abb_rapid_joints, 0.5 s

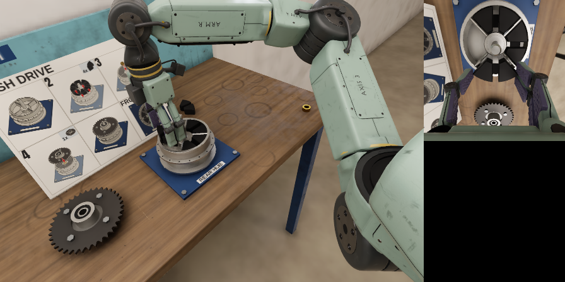R joints 33 117 -74 100 -61 99 150, 644 181 132, 1 -1 -100, -97 -23 -1, 75. Torso joints 594. Base. Camera 184 275 492, 67 -31 -67, -50 -86 -10
MoveAbsJ [33.2,116.8,-74.2,100.2,-61.3,99.4,149.8], vmax, fine, tool0;
g_MoveTo 75.5;
Set_torso [593.9];
Set_base [0.0,0.0,0.0];

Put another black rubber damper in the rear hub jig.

MoveAbsJ [33.4,114.6,-75.4,102.0,-63.0,98.1,150.6], vmax, fine, tool0;
g_MoveTo 69.7;
